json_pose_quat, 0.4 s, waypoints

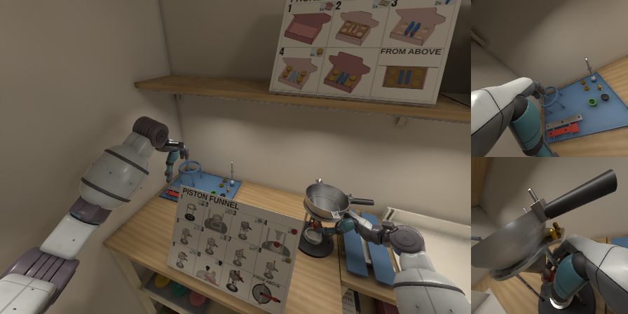R 649 -267 93, -1 88 -47, 100 1 0, 27, tips 22 33 153, 31 82 155, 6 80 154. L 780 331 226, -1 7 -100, -100 3 1, 119, tips 22 30 142, 30 -146 143, 5 -146 144. Base. Camera 139 9 695, 85 9 -52, 10 -99 0
{"right": {"position": [0.649, -0.267, 0.093], "rotation": [0.365, -0.603, -0.609, -0.363], "gripper": 0.027, "thumb": [0.022, 0.033, 0.153], "index": [0.031, 0.082, 0.155], "middle": [0.006, 0.080, 0.154]}, "left": {"position": [0.780, 0.331, 0.226], "rotation": [0.021, -0.696, 0.717, 0.026], "gripper": 0.119, "thumb": [0.022, 0.030, 0.142], "index": [0.030, -0.146, 0.143], "middle": [0.005, -0.146, 0.144]}, "base": [0.000, 0.000, 0.000]}

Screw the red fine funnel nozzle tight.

{"right": {"position": [0.648, -0.268, 0.093], "rotation": [0.370, -0.595, -0.618, -0.357], "gripper": 0.012, "thumb": [0.022, 0.043, 0.151], "index": [0.030, 0.073, 0.153], "middle": [0.006, 0.077, 0.153]}, "left": {"position": [0.780, 0.331, 0.227], "rotation": [0.021, -0.696, 0.717, 0.025], "thumb": [0.021, 0.030, 0.141]}}
